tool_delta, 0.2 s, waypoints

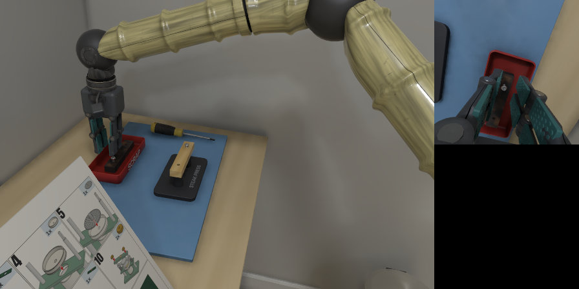R -237 462 722, 0 100 -1, -99 0 17, 24. Base. Camera 1360, 4 53 85, 100 -7 0

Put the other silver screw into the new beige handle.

R499500511499500500500 B500500500
